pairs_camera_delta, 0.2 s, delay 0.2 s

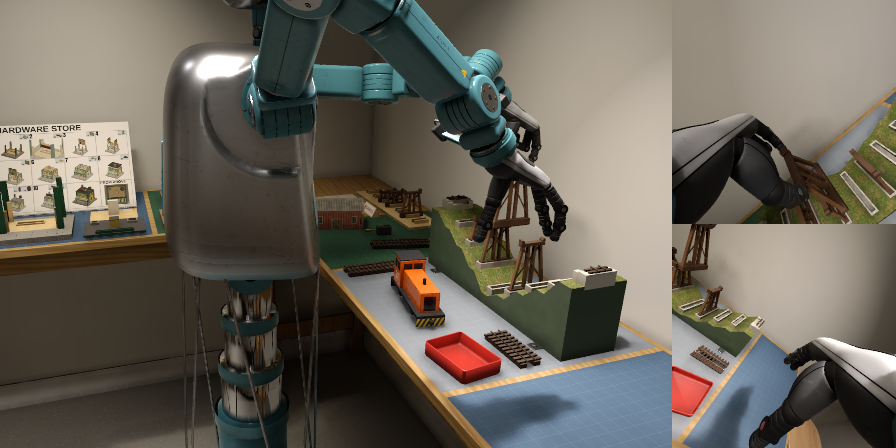R 274 13 916, -2 95 32, 97 -6 22, 96, tips 15 -12 123, 21 106 124, 4 106 125. L 399 -136 1323, -2 95 32, -94 10 -34, 37, tips 15 -10 124, 15 -80 125, 6 -45 63. Base. Camera 608, 2 -95 -32

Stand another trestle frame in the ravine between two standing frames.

R: position x=+0 y=+0 z=+0 | L: position x=+5 y=+97 z=+7 rotation rx=-0.2 ry=+0.2 rz=-0.3 grip=-15 thumb thumb_x=+1 thumb_y=-14 thumb_z=-1 index index_x=+1 index_y=+13 index_z=-2 middle middle_x=+0 middle_y=+0 middle_z=+0 | base forward=+0 left=+0 turn_left=+0.0
